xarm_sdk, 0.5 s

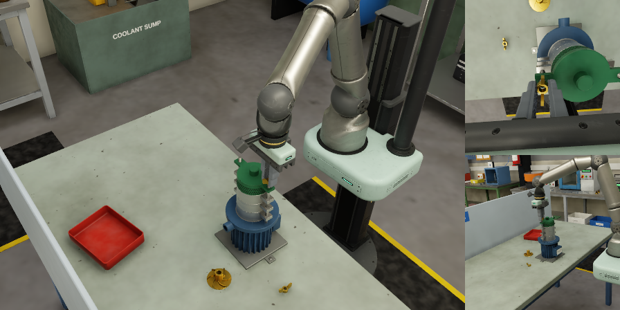R 500 124 290, 0 0 -100, -6 -100 0, 14. Base. Camera 1121 710 1117, -49 -57 -66, -76 65 1
arm.set_servo_cartesian([499.5, 123.6, 289.6, -180.0, -0.1, -3.7])
arm.set_gripper_position(110)
base.move(0.0, 0.0, 0.0)

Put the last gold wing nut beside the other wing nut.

arm.set_servo_cartesian([513.3, 135.2, 307.9, -180.1, 0.0, -3.7])
arm.set_gripper_position(0)
base.move(0.0, -0.1, 0.0)
